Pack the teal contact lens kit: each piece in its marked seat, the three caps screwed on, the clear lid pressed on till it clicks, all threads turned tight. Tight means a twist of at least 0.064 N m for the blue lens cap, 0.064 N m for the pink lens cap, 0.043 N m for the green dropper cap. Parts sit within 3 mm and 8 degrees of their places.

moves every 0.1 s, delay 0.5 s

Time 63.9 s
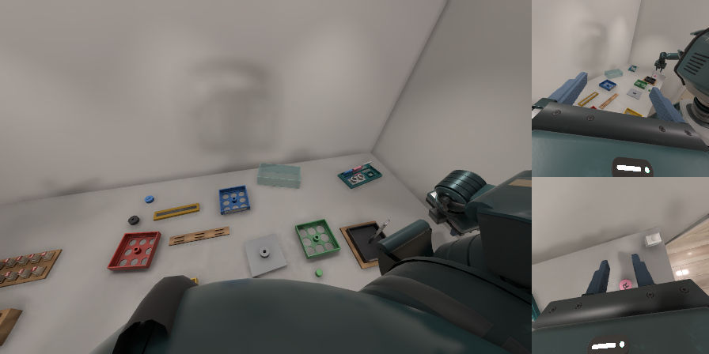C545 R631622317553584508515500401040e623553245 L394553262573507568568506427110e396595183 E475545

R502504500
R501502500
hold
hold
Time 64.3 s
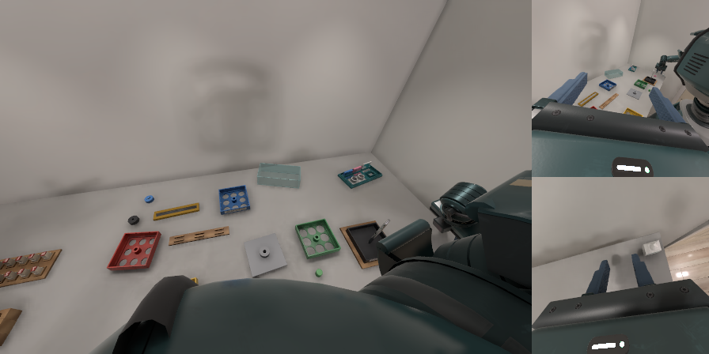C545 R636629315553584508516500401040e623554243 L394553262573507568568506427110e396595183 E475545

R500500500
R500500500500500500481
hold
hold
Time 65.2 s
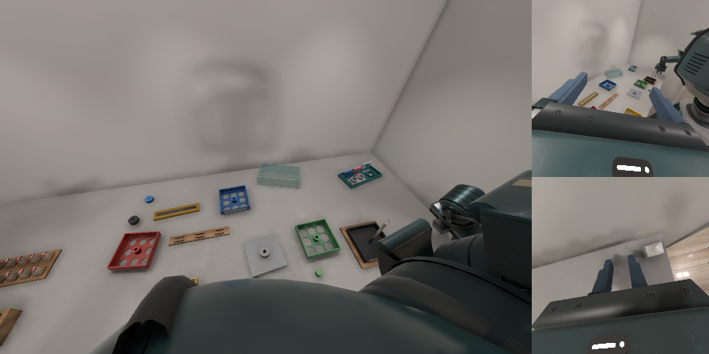C545 R637630316553584509516500401023e623554244 L394553262573507568568506427110e396595183 E475545

R498479490500499500500e500483488
R495474481500497500500e499471480
R493475472500497500500e497462476
R493481468500497500500e493461476
R499494474500497500500e494466484 Le500499499
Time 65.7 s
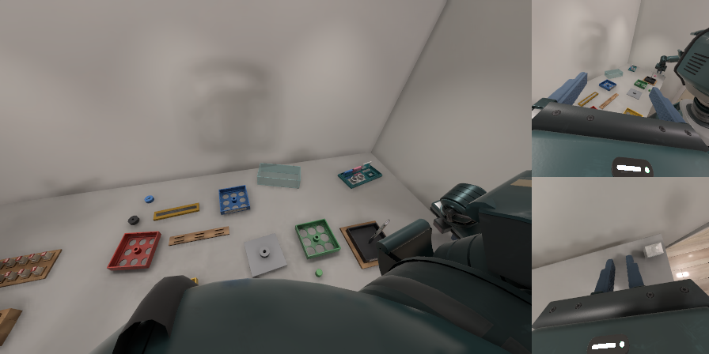C545 R637628316553584509516500401021e623554243 L394553262573507568568506427110e396595183 E475545

R504505483e497476495
R507509492e500486504
R505509498e502492508
hold
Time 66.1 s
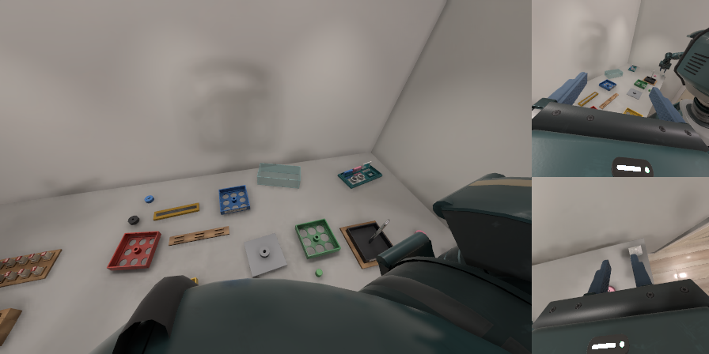C545 R635618307553584510519500402040e622543236 L394553262573507568568506427110e396595183 E475545

R501501501
hold
R500500500
hold
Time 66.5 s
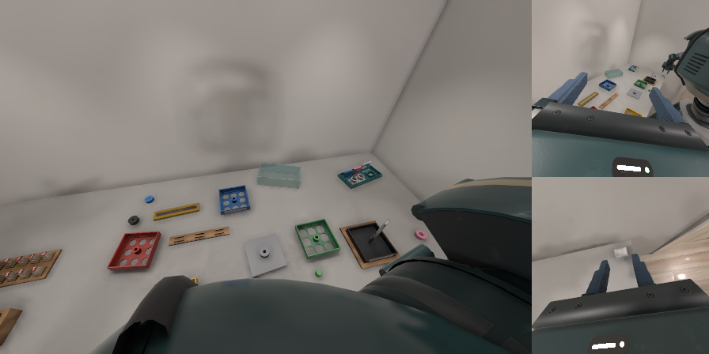C545 R636620300552584512521500402040e620532232 L394553262573507568568506427110e396595182 E475545

hold
R502504500500499500500
R505508501e502495508
R509514502500499500500e504493516
R511518502
R510516502500499500500
R507512502
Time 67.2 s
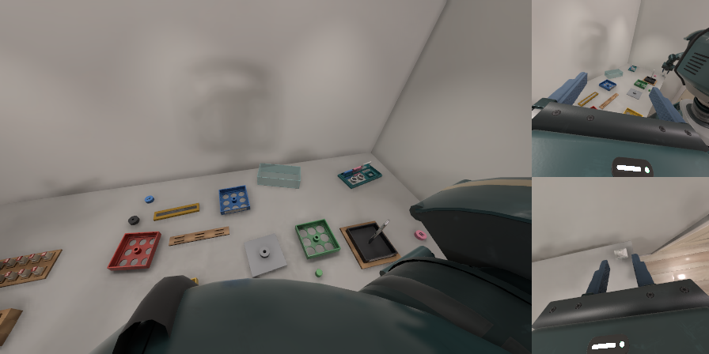C545 R636621301552584512521500402040e621532234 L394553262573507568568506427110e396595182 E475545

R504507501
R502504501
R501502501
hold
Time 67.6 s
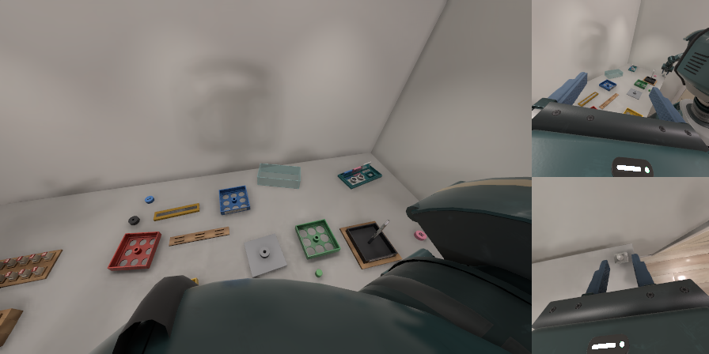C545 R640627301552584512523500403040e622531238 L394554262573507568568506427110e396595182 E475545

hold
hold
R500500500500500500481
hold
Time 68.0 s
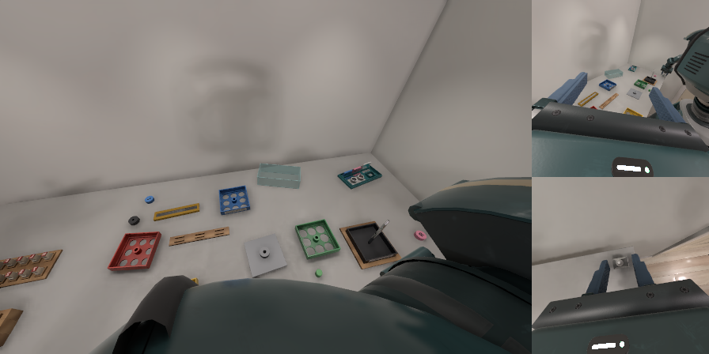C545 R642630302552585513523500403040e623533240 L394554262573507568568506427110e396595182 E475545

hold
hold
hold
hold
R500500500500500500494
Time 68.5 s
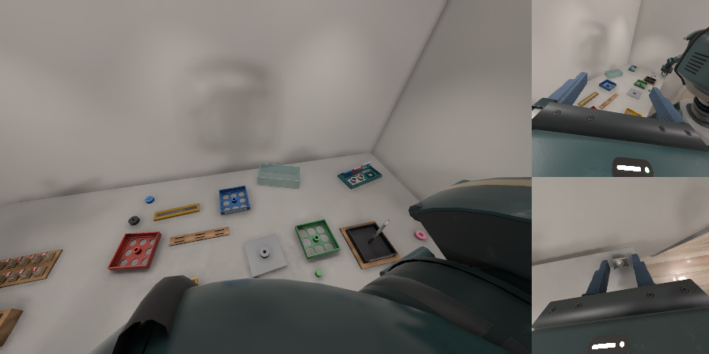C545 R642630302552585513523500403035e623533241 L394554262573507568568506427110e396595182 E475545

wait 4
R500492500
R499483503500498500500
R494475516500489500500
R487472533500479500500
R482475547500471500500
R479480554500467499500
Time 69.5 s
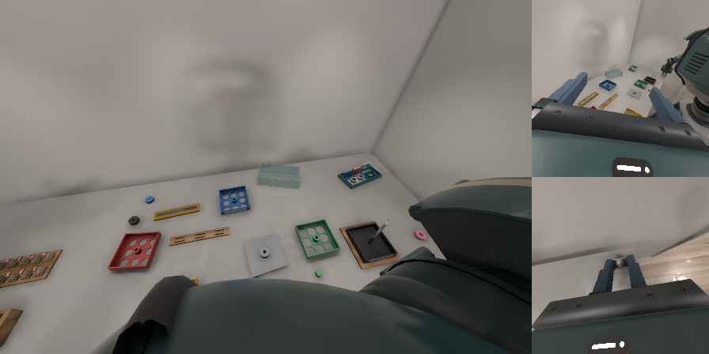C545 R642630302552585513523500403025e623533241 L394554262573507568568506427110e396595182 E475545

R478485557500466499500
R476488557500466500500
R475490557500466500500
R475491557500466500500
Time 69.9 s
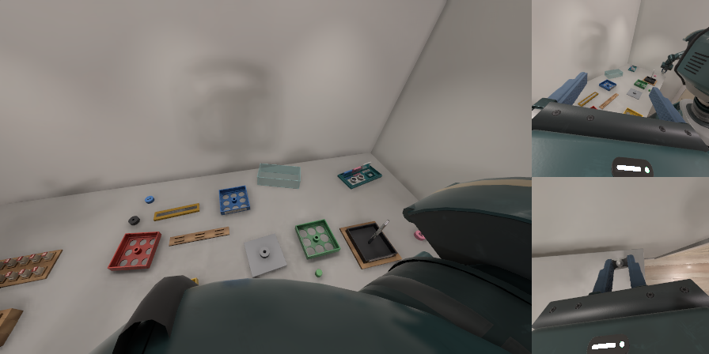C545 R639621309549585520538500407025e622527240 L394554262573507568568506427110e396595183 E475545

R475493556500466500500
R475494555501466500500
R476496552501467500500
R478498549500469500500
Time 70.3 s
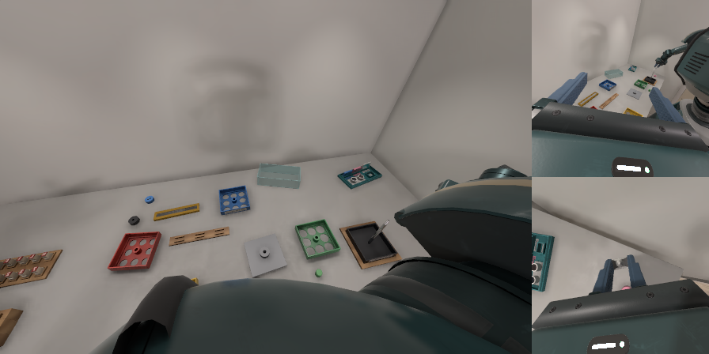C545 R630614332535585541577499436025e623524250 L394554262573507568568506427110e396595182 E475545

R478502548500469500500
R477505549500469500500
R479510542501473500500
R484516530501481500500
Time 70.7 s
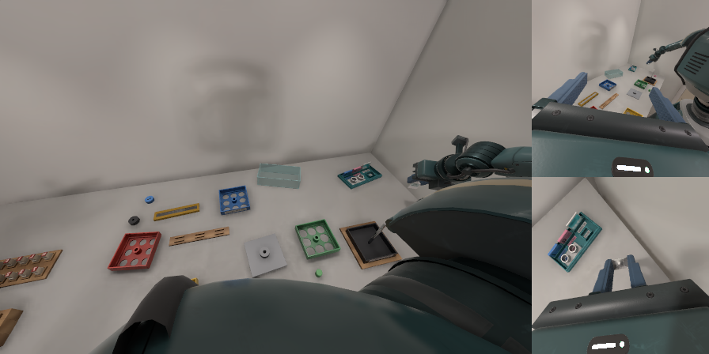C545 R620611356511585552598500480025e623523265 L394554262573507568568506427110e396595182 E475545

R492518515501490500500
R498515505
R501509500
R501503500500500499500
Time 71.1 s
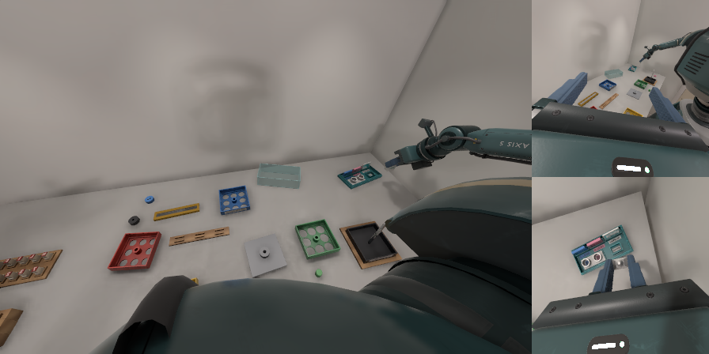C545 R611612377487585551597500524025e622533280 L394554262573507568568506427110e396595182 E475545

hold
hold
hold
hold
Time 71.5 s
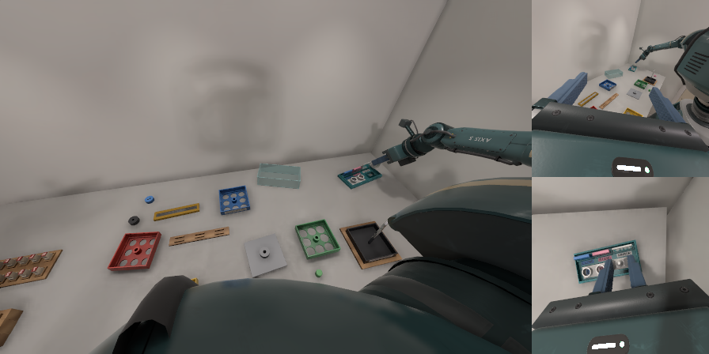C545 R606619385477584549591500541025e618540290 L394554262573507568568506427110e396595182 E475545

hold
R500505499
R499510499
R499516499
R499519500
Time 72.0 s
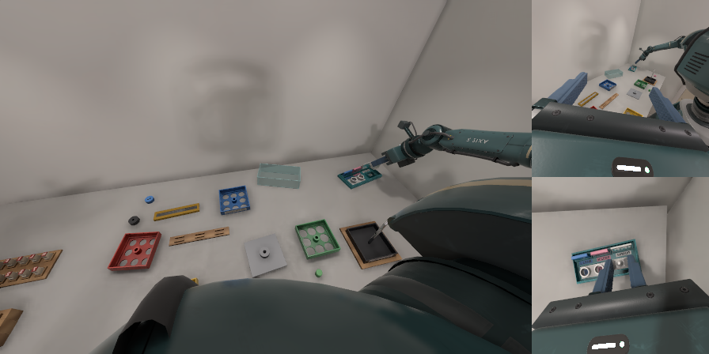C545 R607619385478584549591500541025e618540290 L394554262573507568568506427110e396595182 E475545

R500517500
R500513500
R500509499
R500507500
R500505500
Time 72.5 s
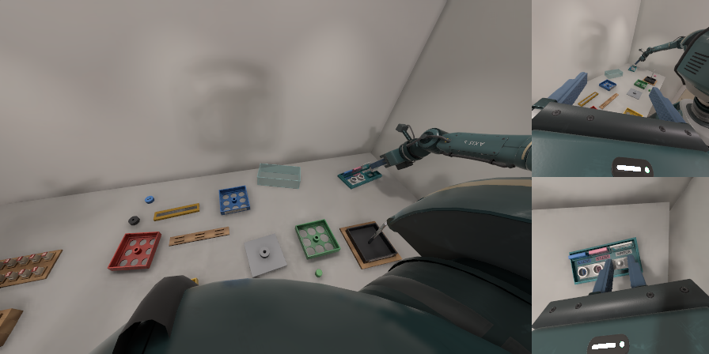C545 R606623385478584549591500541025e618541291 L394554262573507568568506427110e396595182 E475545

R500503500
R500503500499500500500
hold
hold
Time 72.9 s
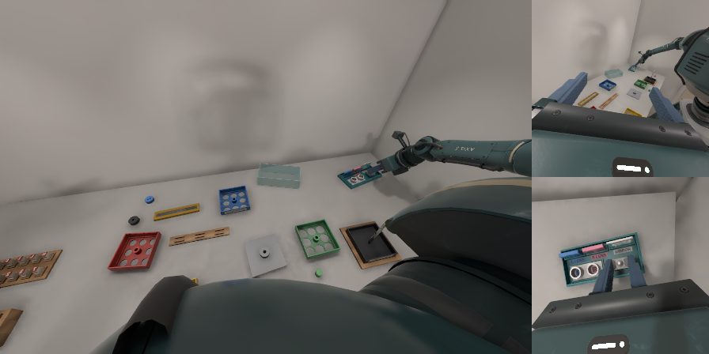C545 R606629385478584549591500541025e616543294 L394554262573507568568506427110e396595182 E475545

R500501500500500500510
R500500500499500500508
hold
R499498500
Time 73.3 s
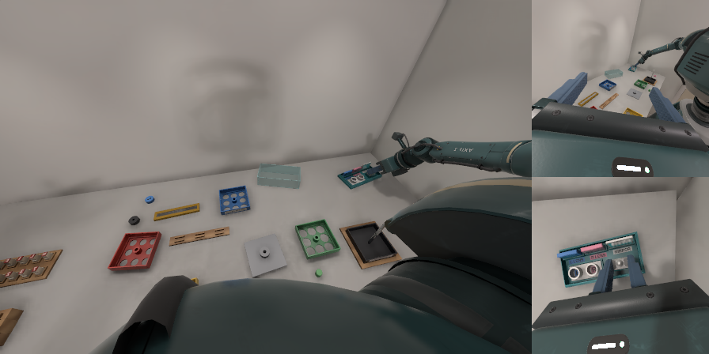C545 R607630385478584549591500541025e616544294 L394554262573507568568506427110e396595183 E475545

hold
hold
hold
hold
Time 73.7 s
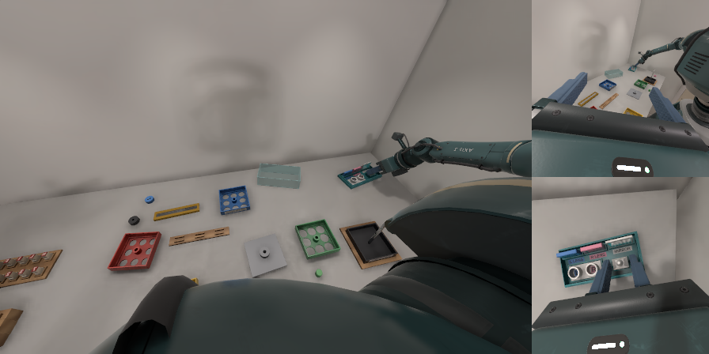C545 R606630384478585549591500541033e616544294 L394554262573507568568506427110e396595182 E475545

R500492500500500500509
R501484499500501500500
R502480491500510500500
R502482482500519500500
R502484478500524500500
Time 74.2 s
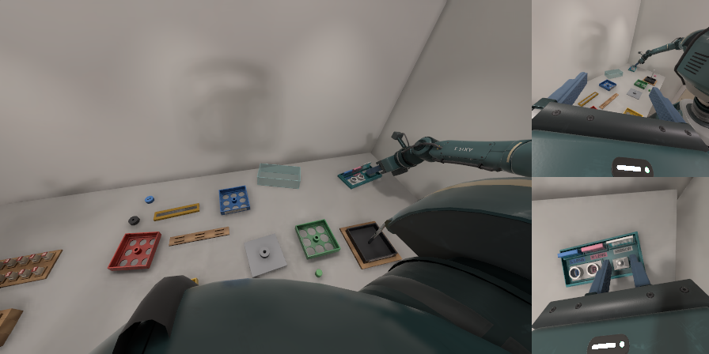C545 R606630385478585548591500541033e616543294 L394554262573507568568506427110e396595182 E475545

R502488477500525500500
R503492475500525500500e506488480
R503495473500526500500
R503495470500529501500
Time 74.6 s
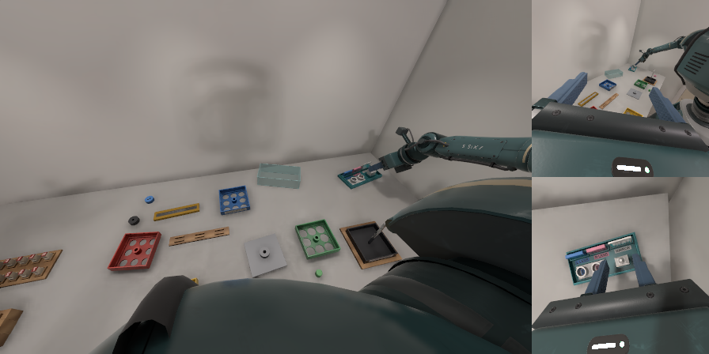C545 R607623382483585550595500532042e618541291 L394554262573507568568506427110e396595182 E475545

R504496466500532500500
R504497462500535500500
R504498458500537500500
R504500456500539501500
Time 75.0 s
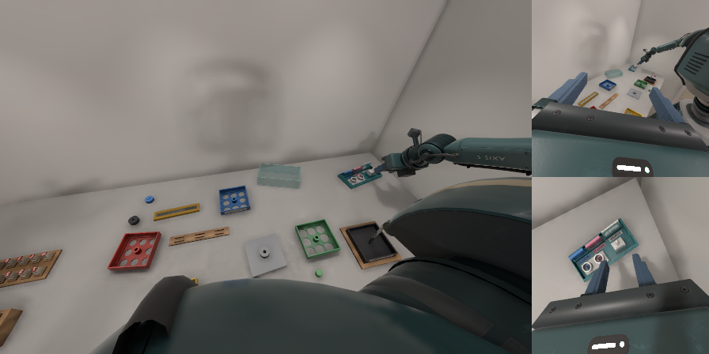C545 R607618372501585553600500498042e621533281 L394553262573507568568506427110e396595182 E475545

R504501454500540501500
R503502453500540500500
R502503452499539500500e500505501
R502505453499539501500e500506501
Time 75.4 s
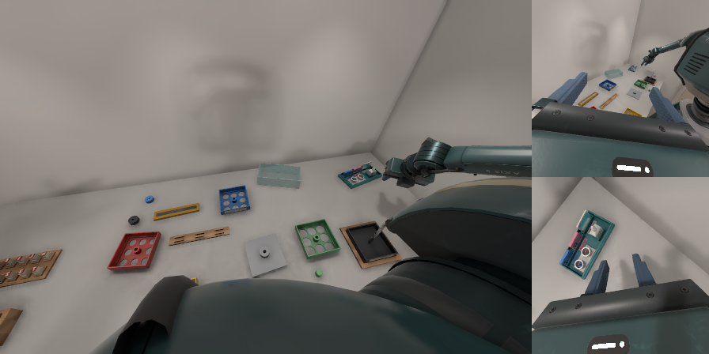C545 R608617357525585547588500453042e623530275 L394553262573507568568506427110e396595182 E475545

R502507454499538501500e501503500
R504509460499532501500e500502500
R505512469500523500500e501501498
R506512481500513500500
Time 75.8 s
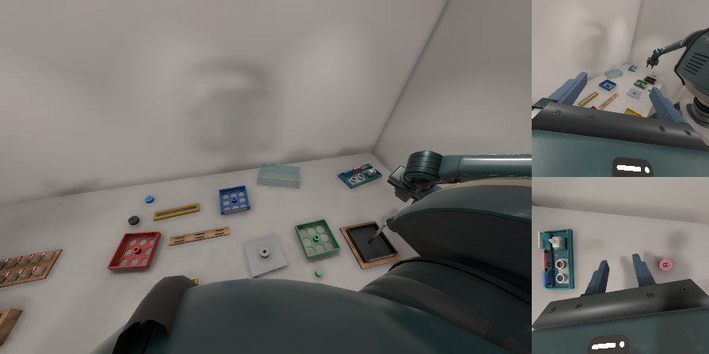C545 R610617337546585526549500413042e623529273 L394553262573507568568506427110e396595182 E475545

R506512491
R505508498
hold
hold
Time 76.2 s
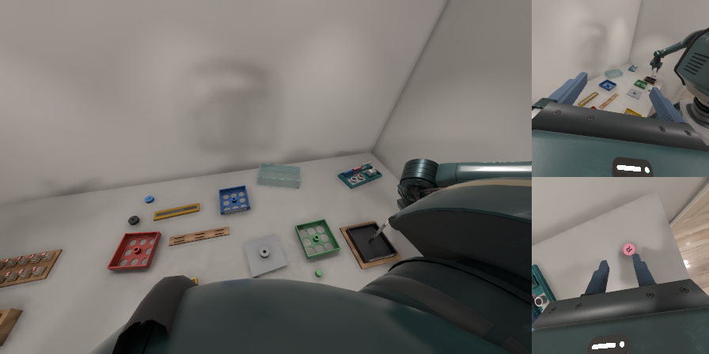C545 R611619321552585503506500400042e623531272 L394553262573507568568506427110e396595182 E475545

R500500500
hold
hold
R502504501500501500500
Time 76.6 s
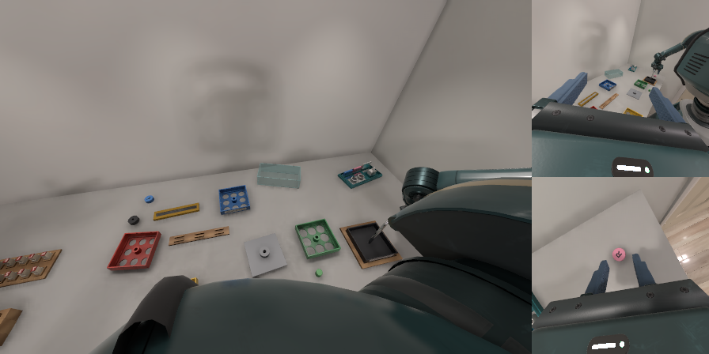C545 R613623316552585497494500400042e623531272 L394553262573507568568506427110e396595182 E475545

R504509502
R508515502
R510519502
R510517501
R508513500
R505508500
R502505500
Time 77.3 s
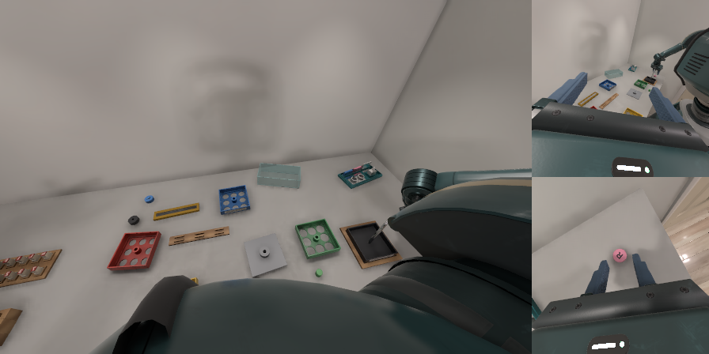C545 R614626317552585497494500400042e623531273 L394553262573507568568506427110e396595182 E475545

hold
hold
hold
R500500500500500500480
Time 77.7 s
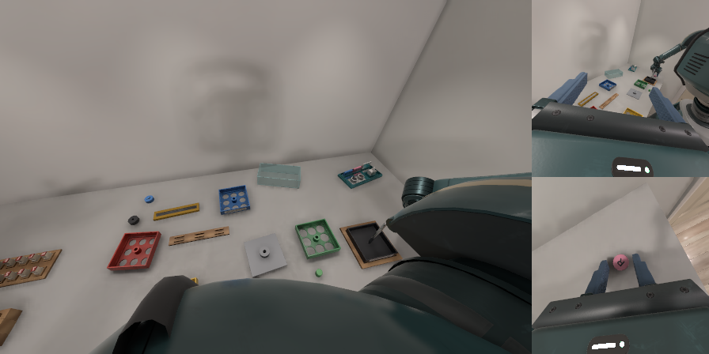C545 R618632317552585497494500400042e623533276 L394553262573507568568506427110e396595182 E475545

hold
hold
hold
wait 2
R500500500500500500493
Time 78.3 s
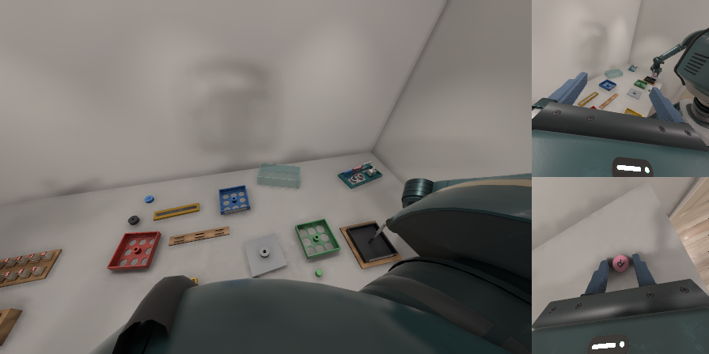C545 R618633317552585497494500400041e622533277 L394553262573507568568506427110e396595182 E475545

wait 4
R500492500
R499484502500498500500
R494475513500489500500
R488470527500479500500
R482473540500472500500
R478479547500468499500
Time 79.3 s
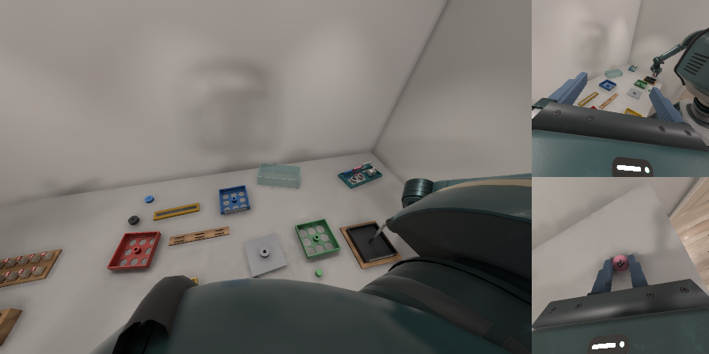C545 R618633317552585497494500400028e622533277 L394553262573507568568506427110e396595182 E475545

R475485551500467500500
R475488552500467500500
R474491552500467500500
R473494552500467500500
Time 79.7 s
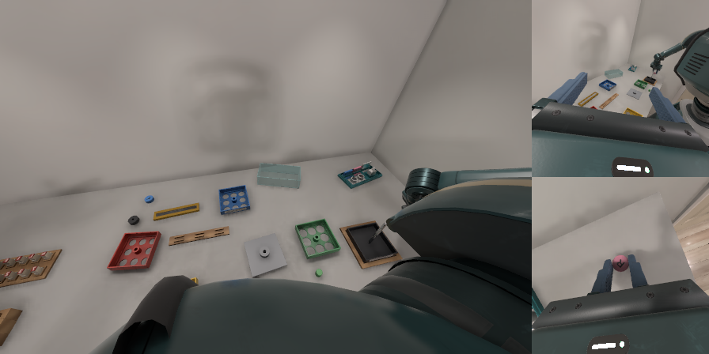C545 R616624322552585505509500400028e623530273 L394553262573507568568506427110e396595183 E475545

R473497551501468500500
R475500547501470500500
R479505538500476500500
R485510527500484500500
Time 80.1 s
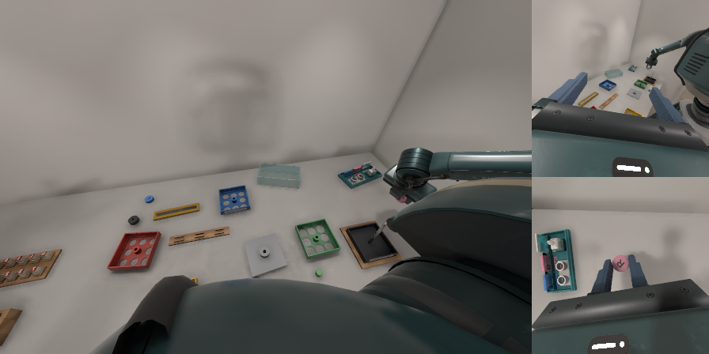C545 R606617343544585528553500415028e622532277 L394553262573507568568506427110e396595182 E475545

R492513515500492500500
R498512505
hold
hold
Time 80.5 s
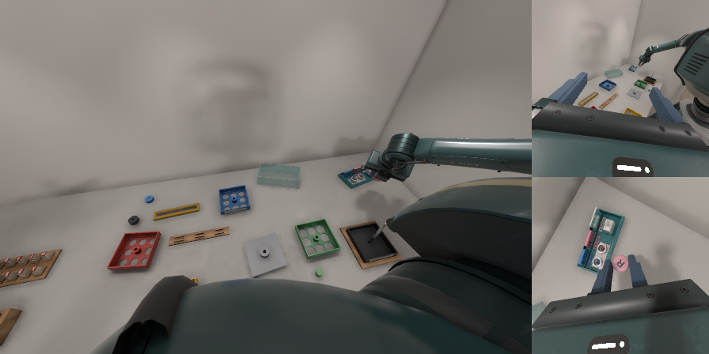C545 R595615364527585545585500448028e620536285 L394553262573507568568506427110e396595182 E475545

R500500499
hold
hold
hold
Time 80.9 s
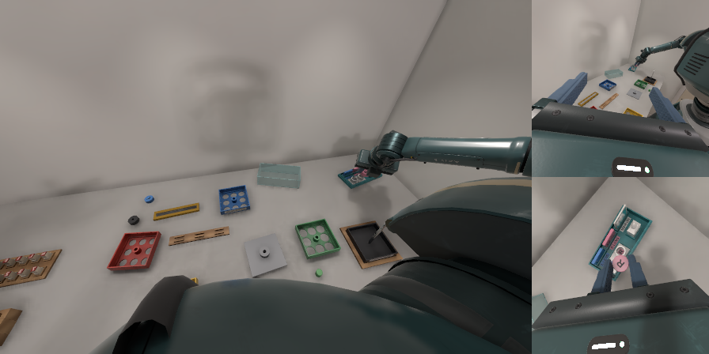C545 R591620372520585548592500462028e618540290 L394553262573507568568506427110e396595182 E475545

hold
R502500504
R503502510
R505508516
R506514518
R505515512
R502513505501500500500
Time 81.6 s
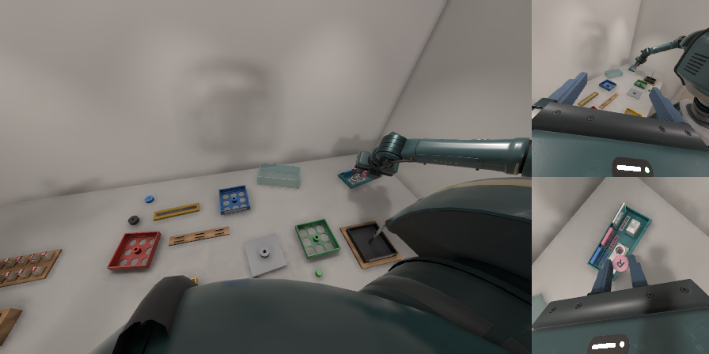C545 R591620372520585548592500461028e618540290 L394553262573507568568506427110e396595182 E475545

R500509501
R500505500
hold
hold
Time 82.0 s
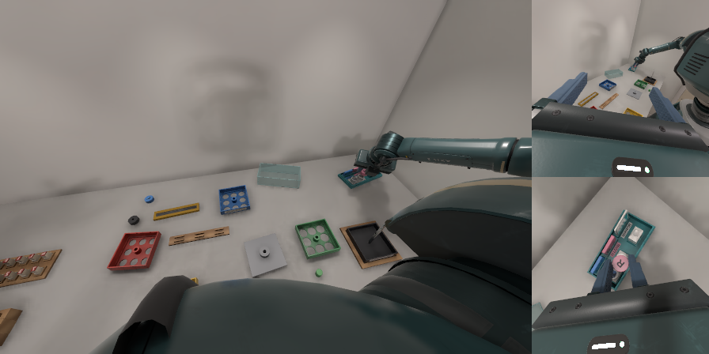C545 R593623378520585548592500461028e617542294 L394553262573507568568506427110e396595182 E475545

hold
hold
hold
R500500500
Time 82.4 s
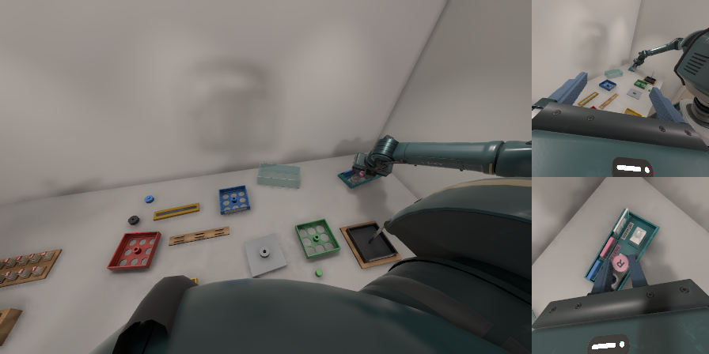C545 R594627379520585549592500461028e616544295 L394553262573507568568506427110e396595182 E475545

R500501500
R500503500
R500505500
R500506500
R500506500
R500506500
R500505500
R500500500
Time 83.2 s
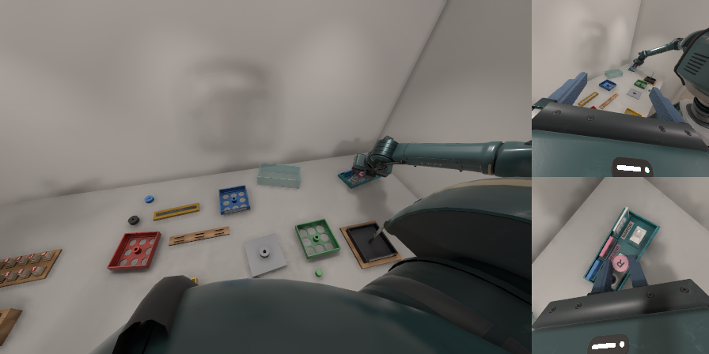C545 R594628379520585549592500461028e615544295 L394553262573507568568506427110e396595182 E475545

hold
hold
hold
hold
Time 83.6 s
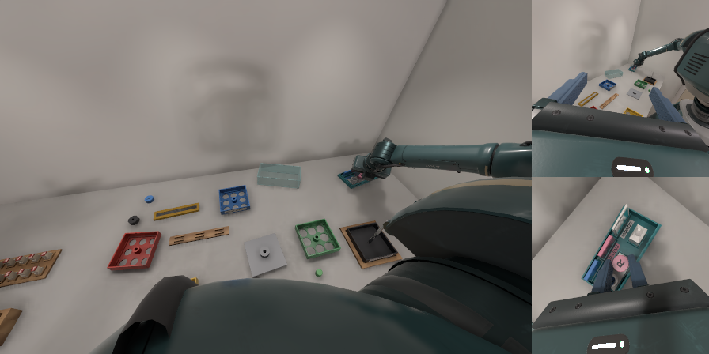C545 R594630379521585549592500461028e615545296 L394553262573507568568506427110e396595183 E475545

hold
R500500500500500500510
R500500500500500500506
hold
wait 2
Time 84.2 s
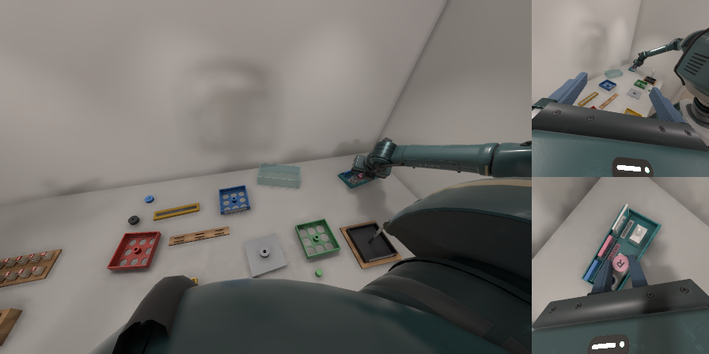C545 R594630379520585549592500461028e615545296 L394553262573507568568506427110e396595182 E475545

hold
R501499499498500501500
R500499499495499502500
R500500500490498504500
R499501500484497506500
R499501499480497508500
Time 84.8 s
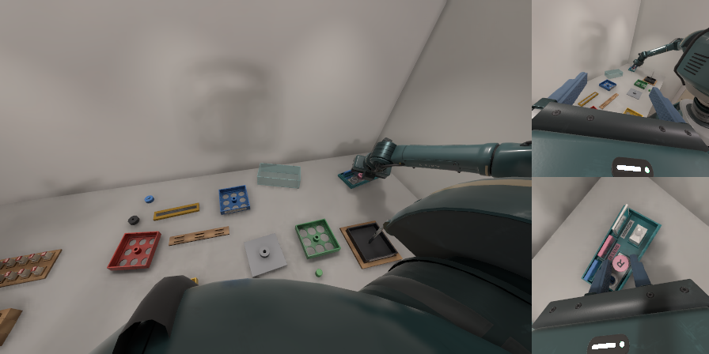C545 R594630379520585549592500461034e615545296 L394553262573507568568506427110e396595182 E475545

R499501498478496509500
R499501499479496508500
R498502499482496507500
R498502499486497505500
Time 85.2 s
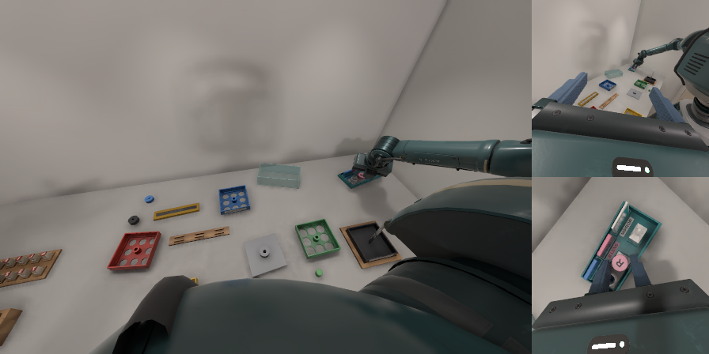C545 R594630379516590540593500463034e615545297 L394553262573507568568506427110e396595183 E475545

R499501499491498503500
R500500499496499501500
hold
hold
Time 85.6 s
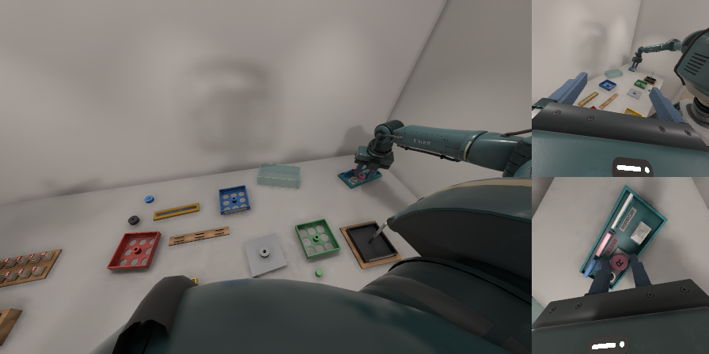C545 R594630378504599512595500468034e610549303 L394553262573507568568506427110e396595182 E475545

hold
R501501501499524500488
R502502501499547500500
R501503501500557500500
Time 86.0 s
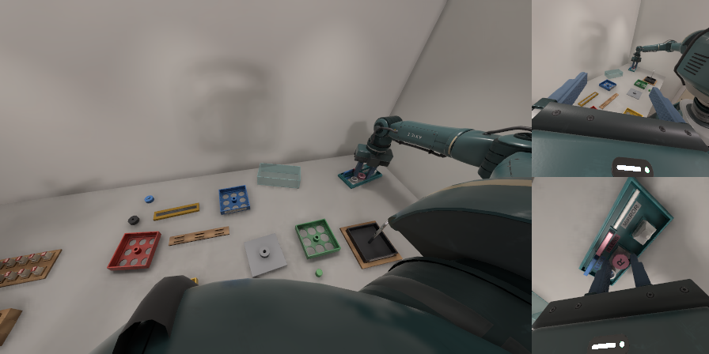C545 R593630378500600500595501470034e606552308 L394553262573507568568506427110e396595182 E475545

R501503500500557500500
R501504500499558500500
R501504500499558500492
R501505499499558500500
R501505499499554500500
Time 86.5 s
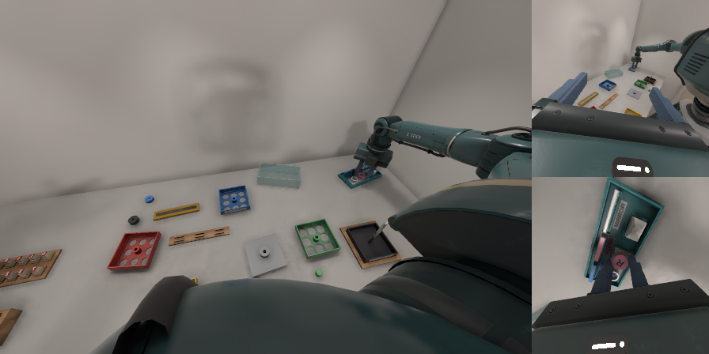C545 R594631378500600500581500441029e606552308 L394553262573507568568506427110e396595182 E475545

R501504499499534500500
R501504498499513499500
hold
hold
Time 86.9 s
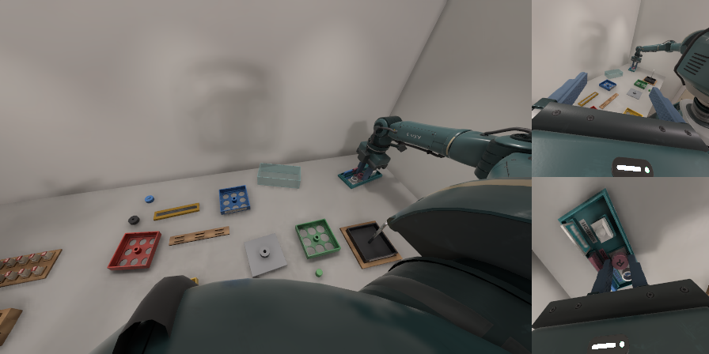C545 R594631379499600500510500401028e606552308 L394553262573507568568506427110e396595183 E475545

R501502498499476500510
R501500498499453500505
R501499499500443500500e500496502
R500499500501442500500
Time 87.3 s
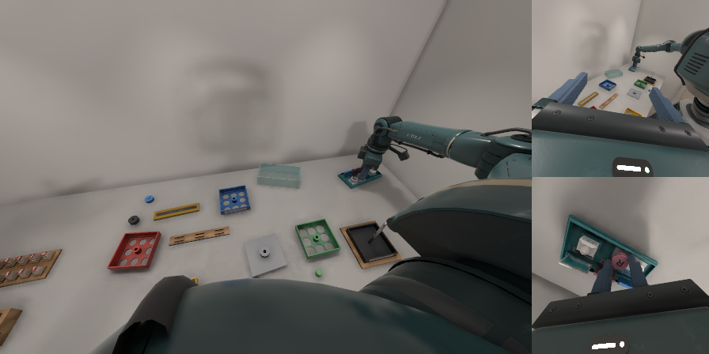C545 R594631379500600501460501408028e606552308 L394553262573507568568506427110e396595183 E475545

R500499500501442500500
R500500500500442499500
R500500501500442499500
R500500500500446500500
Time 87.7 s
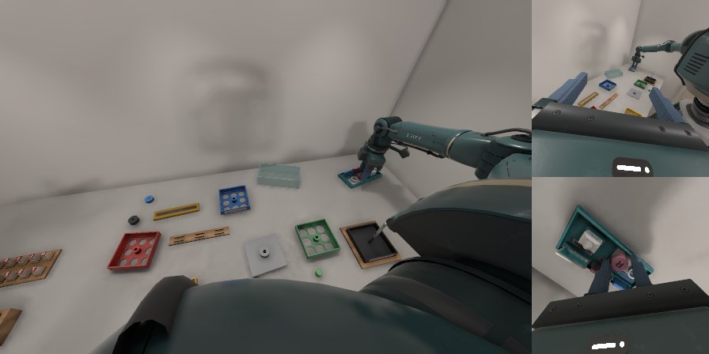C545 R594631378500600500490500400035e606553308 L394553262573507568568506427110e396595182 E475545

R500500500500465500500
hold
hold
hold
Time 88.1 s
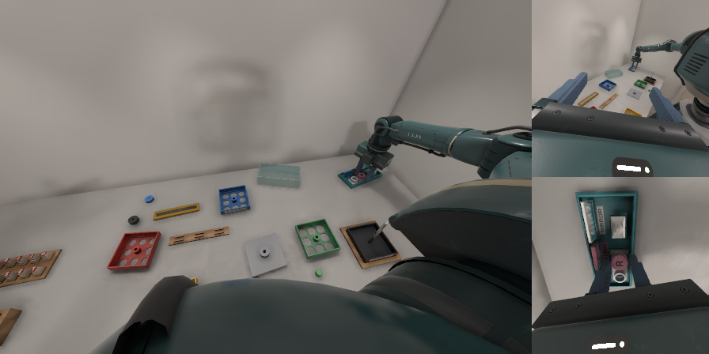C545 R594630378500600500568500426033e606551308 L394553262573507568568506427110e396595183 E475545

hold
hold
R499501500
hold
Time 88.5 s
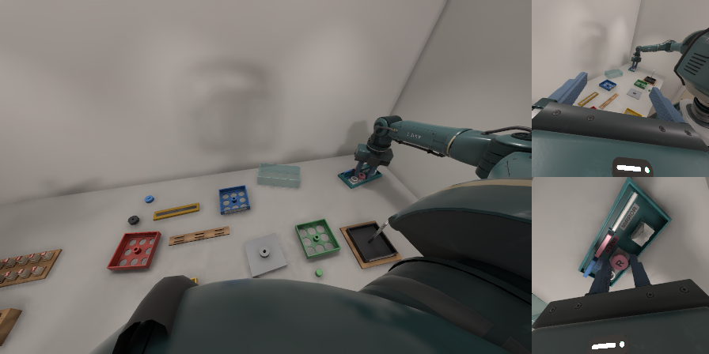C545 R594630378500600500595500470033e606552308 L394553262573507568568506427110e396595183 E475545

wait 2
R500500500500523500489
R500501500500546500500
R500502500500557500500
R500503500500557500500
R500503500500558500500
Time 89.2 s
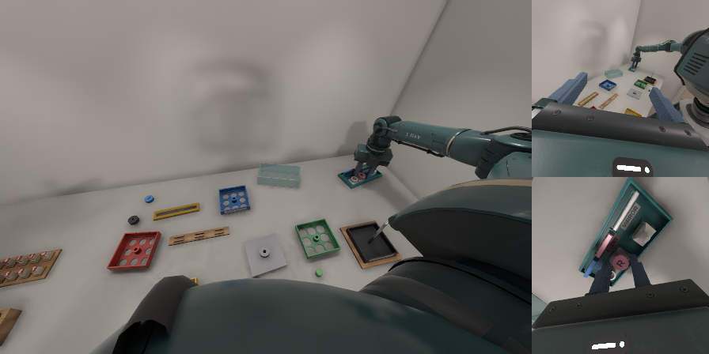C545 R594631378500600500595500469033e606552308 L394553262573507568568506427110e396595182 E475545

R501504499500558501493
R501504499499557501500
R501504499499554500500
R501504499499535500500
